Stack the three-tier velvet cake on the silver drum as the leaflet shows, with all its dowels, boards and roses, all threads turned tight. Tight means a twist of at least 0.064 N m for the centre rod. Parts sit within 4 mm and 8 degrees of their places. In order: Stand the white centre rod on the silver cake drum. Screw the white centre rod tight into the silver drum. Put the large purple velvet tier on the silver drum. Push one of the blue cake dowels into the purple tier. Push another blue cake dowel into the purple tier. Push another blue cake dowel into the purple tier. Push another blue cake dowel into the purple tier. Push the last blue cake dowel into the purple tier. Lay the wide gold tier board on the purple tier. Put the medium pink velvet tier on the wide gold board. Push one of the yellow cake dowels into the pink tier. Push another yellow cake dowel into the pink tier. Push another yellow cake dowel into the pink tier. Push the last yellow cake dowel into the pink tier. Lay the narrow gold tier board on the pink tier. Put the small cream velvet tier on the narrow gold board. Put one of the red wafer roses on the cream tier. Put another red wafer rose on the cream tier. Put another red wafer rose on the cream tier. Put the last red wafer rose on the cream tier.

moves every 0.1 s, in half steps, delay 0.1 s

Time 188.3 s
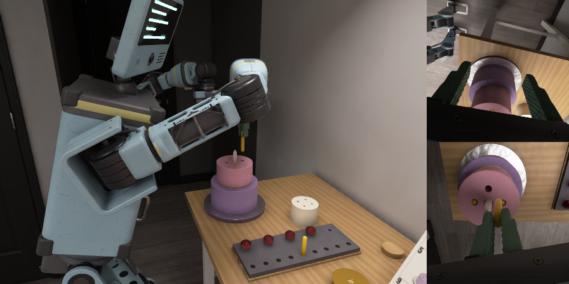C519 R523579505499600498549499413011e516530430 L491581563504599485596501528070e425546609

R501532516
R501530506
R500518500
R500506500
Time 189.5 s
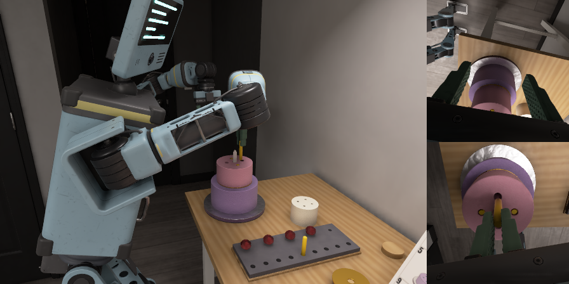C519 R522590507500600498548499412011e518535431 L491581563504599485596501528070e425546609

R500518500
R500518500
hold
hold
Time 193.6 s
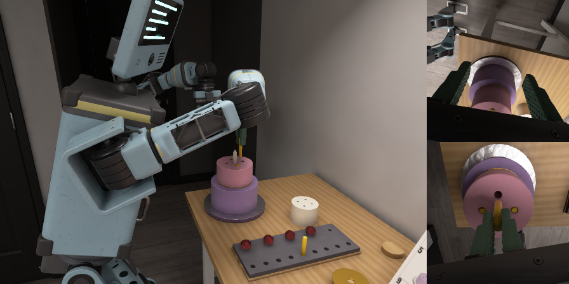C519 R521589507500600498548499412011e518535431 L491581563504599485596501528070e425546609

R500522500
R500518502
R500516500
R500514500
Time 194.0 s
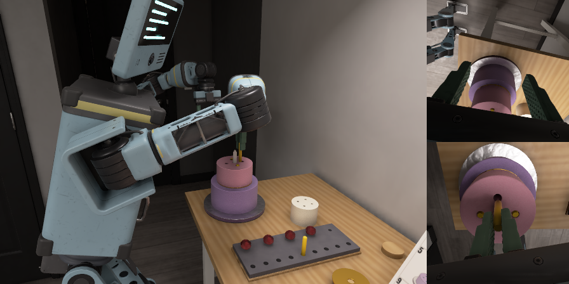C519 R521592506500600498548499412011e518537431 L491580563504599485596501528070e425546609

hold
hold
R500506500
R500504500
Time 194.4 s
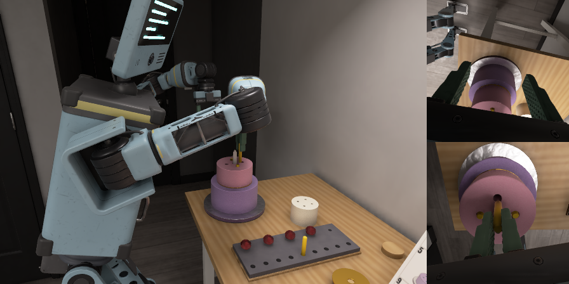C519 R521593506500600498548499412011e518537431 L491581563504599485596501528070e425546609

R500496500
R500488500
R500476502e494484499
R500468502e492480502
R500472500e494484501
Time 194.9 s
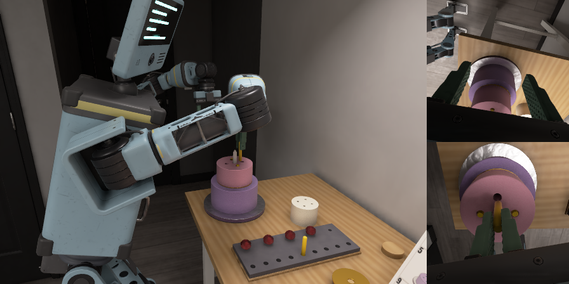C519 R522590506500600498548499412011e517534431 L491580563504599485596501528070e425546609

R500482500
R500496500
R500508500
R500512500
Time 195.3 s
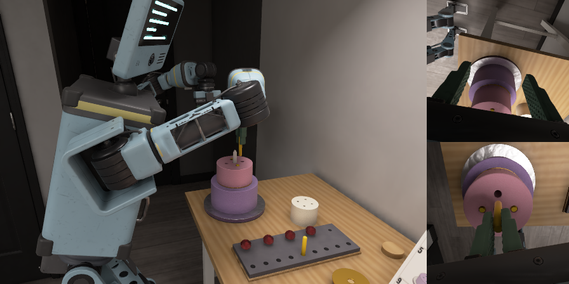C519 R521587507499600498548499412011e517534431 L491580563504599485596501528070e425546609

hold
hold
hold
R500510500
R502518500
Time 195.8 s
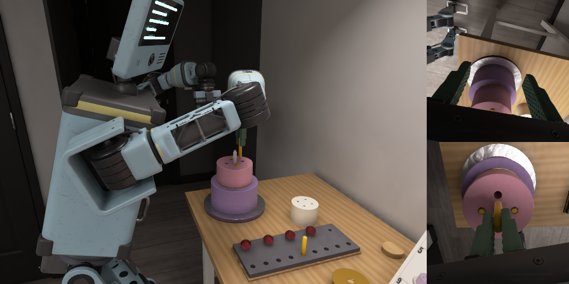C519 R521588507500600498548499412011e517534431 L491581563504599485596501528070e425546609

R502522500
R500520500
R500520500
R500518500
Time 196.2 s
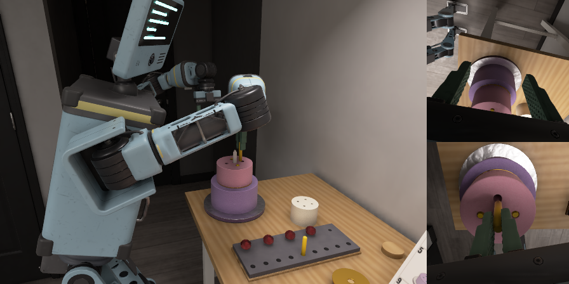C519 R522593507500600498548499412011e518537431 L491581563504599485596501528070e425546609

hold
hold
hold
hold
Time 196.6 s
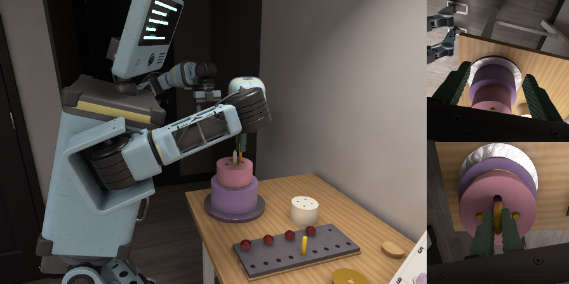C519 R521594506499600498548499412011e518537431 L491581563504599485596501528070e425546609

R500498502
R500488502
R500476500
R500470500
R500474500
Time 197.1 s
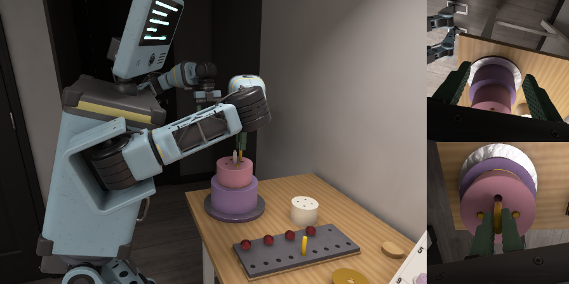C519 R522590507499600498548499412011e518535431 L491581563504599485596501528070e425546609

R500480500e494486501
R500496500e498494498
R500510500e500500500
R500514500
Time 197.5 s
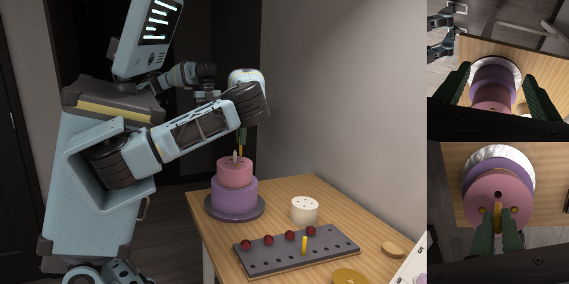C519 R521588507499600498548499412011e517534431 L491581563504599485596501528070e425546609

hold
hold
hold
R509500502
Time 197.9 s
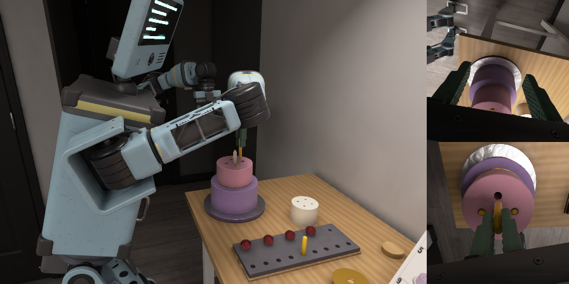C519 R521589507499600498548499412011e517534431 L491581563504599485596501528070e425546609

R513500503
R509500502
hold
hold
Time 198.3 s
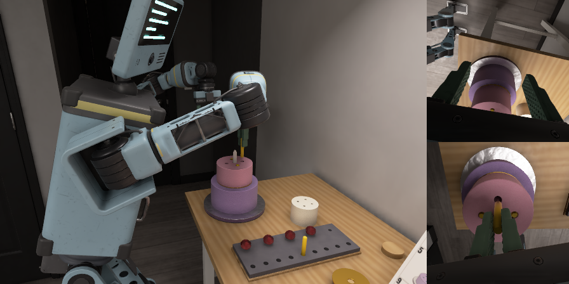C519 R523589507499600498548499412011e517535432 L491581563504599485596501528070e425546609

hold
R500508500
R500518502
R500522502
R500520500
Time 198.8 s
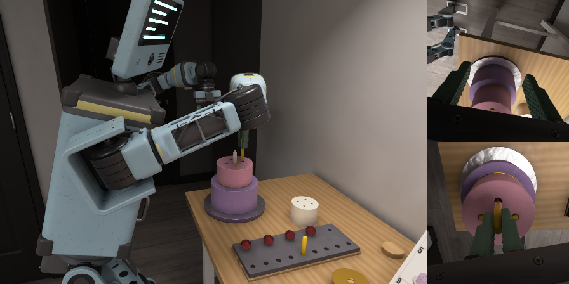C519 R523592507499600498548499412011e518536432 L491581563504599485596501528070e425546609

R500518500
R500516500
R500510500
hold
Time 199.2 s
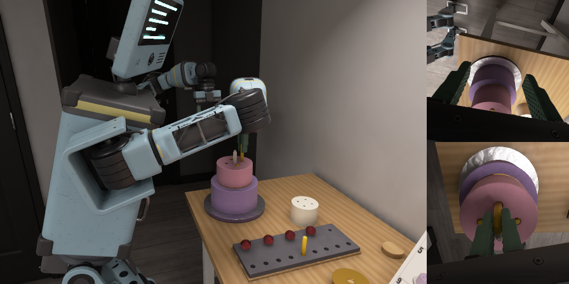C519 R523595507499600498548499412011e518538432 L491581563504599485596501528070e425546609

hold
R500510500
R500520500
R500532500
R500538500
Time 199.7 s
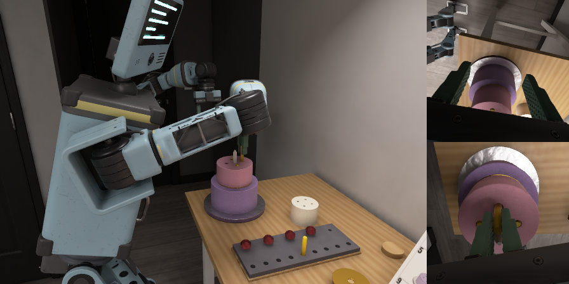C519 R523598507499600498548499412011e519540432 L491581563504599485596501528070e425546609

R500532500
R500522500500500500511
R500512498
hold
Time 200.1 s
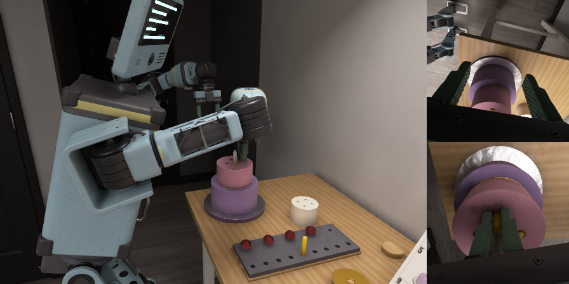C519 R523605507499600498548499412022e520543432 L491581563504599485596501528070e425546609

R500502500
Re498494500
hold
hold
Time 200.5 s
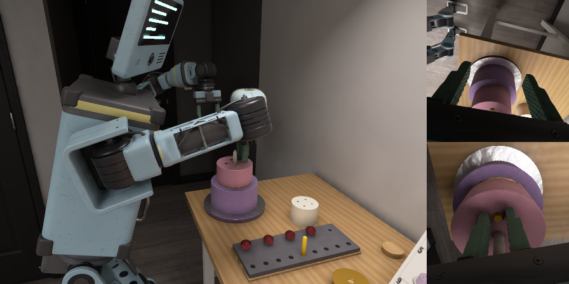C519 R523605507499600498548499412022e520542432 L491581563504599485596501528070e425546609

R500492500
R500486500500500500495
R500488500
hold
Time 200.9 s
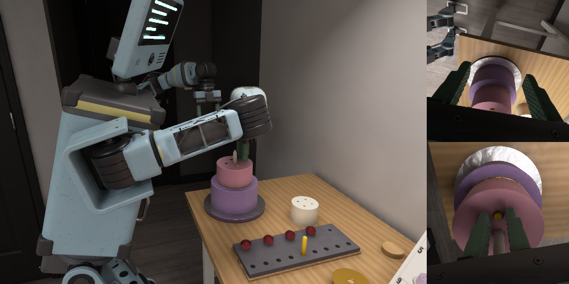C519 R523603507499600498548499412017e519541432 L491581563504599485596501528070e425546609

R500500500500500500495
hold
R500500500500500500497
hold
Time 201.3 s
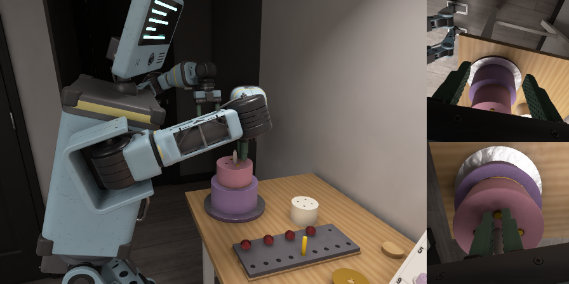C519 R523603507499600498548499412008e519541432 L491581563504599485596501528070e425546609

R500500500500500500497
hold
hold
R500502500
R500506500
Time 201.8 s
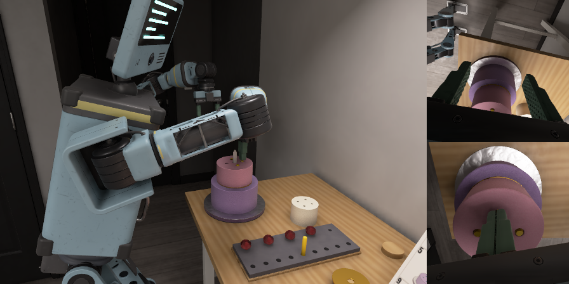C519 R523603507500600498548499412000e519541432 L491581563504599485596501528070e425546609

R500510500
R500512500
R500510500
R500510500
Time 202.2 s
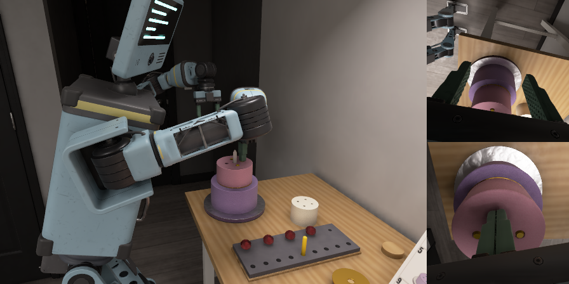C519 R523604507500600498548499412000e519542432 L491580563504599485596501528070e425546609

hold
hold
R502494498
R504476491500498500526
R518470461
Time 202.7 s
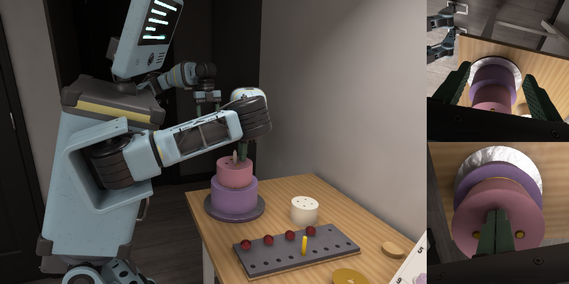C519 R524603507499600498548499412000e520541431 L491581563504599485596501528070e425546609

R534478429e512484430
R544488409500498502500e512490414
R547496402e510498412
R549504402500498500500
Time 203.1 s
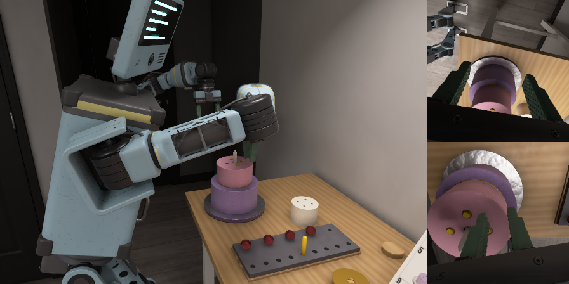C519 R531599491499600499549499413026e522539413 L491580563504599485596500528070e425546609

R547510404
R547514404498498500500
R547520404498498500500e493514422
R545530404500498500500e490516424
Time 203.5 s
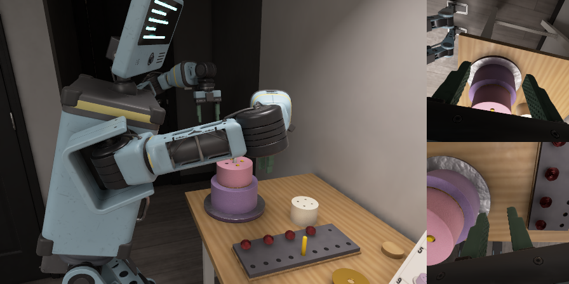C519 R541601469498600499551500414026e522543394 L491581563504599485596501528070e425546609

R544536409500496500500e489524431
R542542411e486524435
R543548413
R543548413500498498500
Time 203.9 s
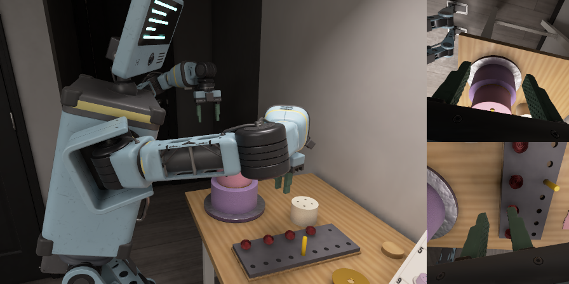C519 R551610449498600499552500415026e519548379 L491581563504599485596501528070e425546609

R541552414
R537550425500498500500
R530550438
R519546463
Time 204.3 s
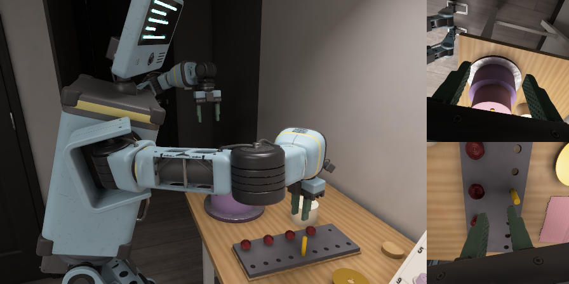C519 R559621431498600500553501415026e515555369 L491581563504599485596501528070e425546609

R507538486e502510502
R500522500
R498506502
hold
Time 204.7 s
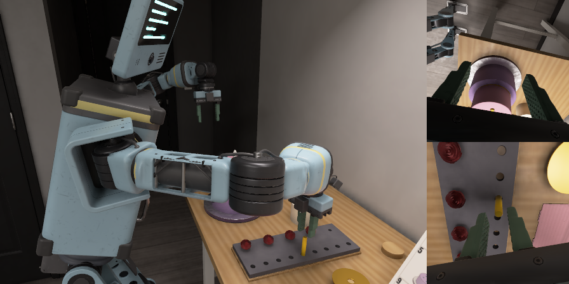C519 R561628428498600499553500415026e515556369 L491581563504599485596501528070e425546609

hold
R499514496
R497528495
R497532497
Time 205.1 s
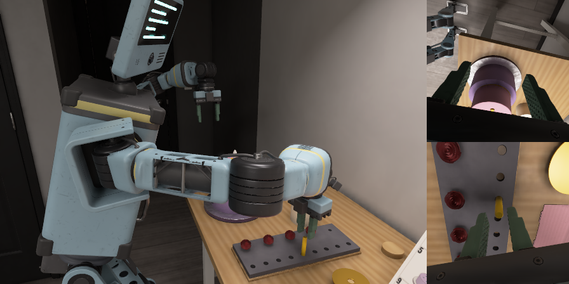C519 R560631428498600499553500415026e515558369 L491581563504599485596501528070e425546609

R500528498
R500518500
hold
hold
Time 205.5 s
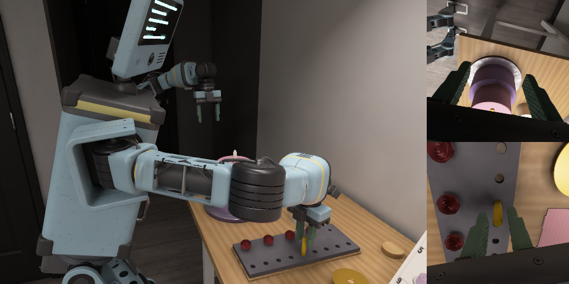C519 R560635428498600499553501415026e516560369 L491581563504599485596501528070e425546609

R500500500500498500495
hold
R500500500500500500495
hold
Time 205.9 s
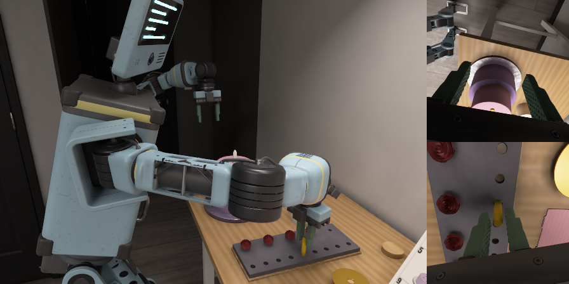C519 R560635428498600499554501416016e516560369 L491581563504599485596501528070e425546609

R500500500500500500495
hold
R500500500500500500497
hold
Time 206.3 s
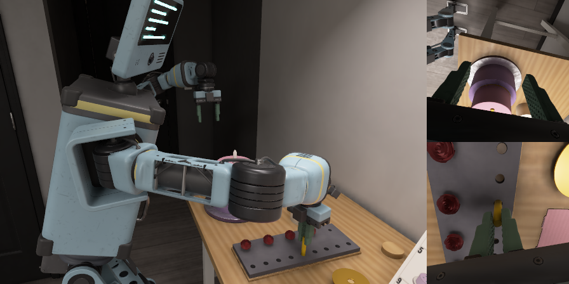C519 R560635428498600499554501416011e516560369 L491581563504599485596501528070e425546609

hold
R500500500500500500497
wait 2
R500484500
R500464500
R495444507
R488430519e498466502
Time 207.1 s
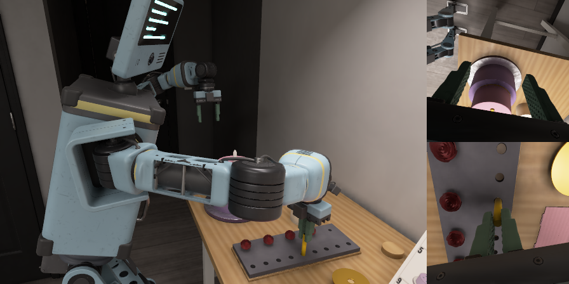C519 R560628428498600500554501416011e515557368 L491581563504599485596501528070e425546609

R475424536498502500500e503460512
R462426553e507462521
R458428560500502500500e507466525
R458426560e506462529
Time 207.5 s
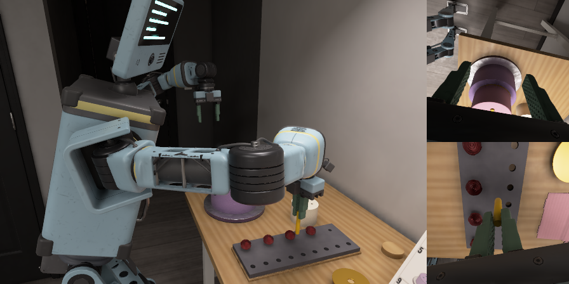C519 R554613437498600499553500415011e516549372 L491581563504599485596501528070e425546609

R460428560
R460430560500502500500
R458430560
R456430563500502502500
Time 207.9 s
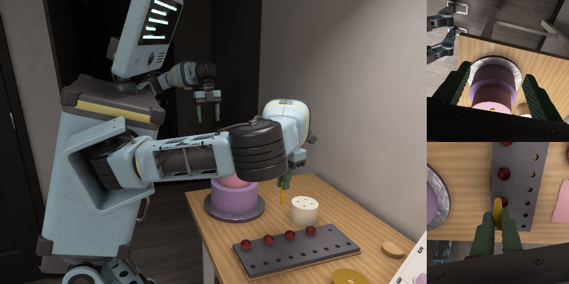C519 R544595452499600499552499415011e517540380 L491581563504599485596501528070e425546609

R455436565500502502500e503456551
R453444569
R448454574500502500500
R445466577
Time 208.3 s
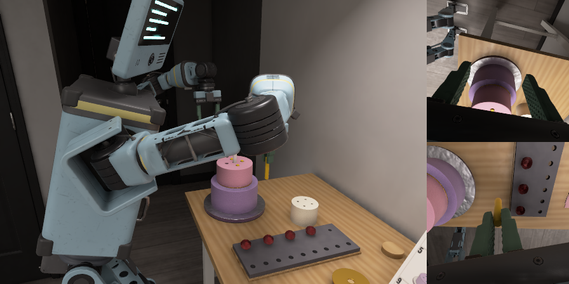C519 R535583465499600498551499414011e518532393 L491581563504599485596501528070e425546609

R444478582
R442486584500502500500e496474577
R442494584
R442500584
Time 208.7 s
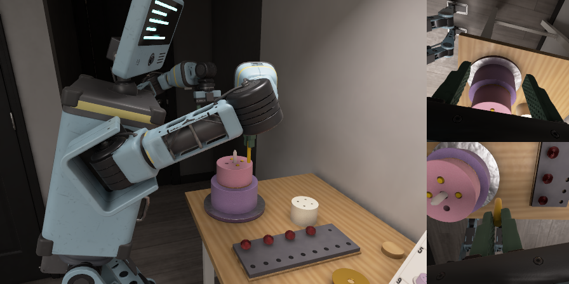C519 R522579483499600498550498413011e518527410 L491581563504599485596501528070e425546609

R443502580502502502500
R448504572e486492570
R462514553
R478528533
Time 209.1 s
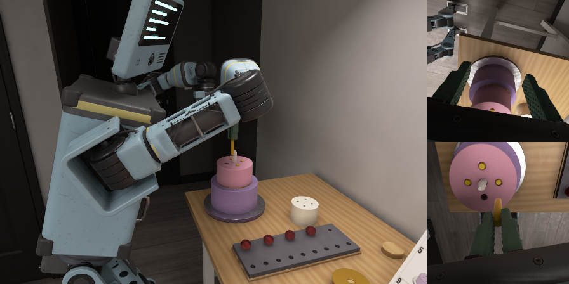C519 R511579500499600498549499413011e515526425 L491580563504599485596501528070e425546609

R491536514500500500500
R498530502
R500516500
R500506500
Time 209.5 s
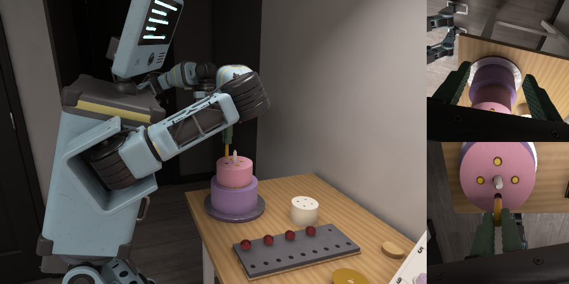C519 R509586502499600498549499413011e516529427 L491581563504599485596501528070e425546609

hold
hold
R502508500
R502518500
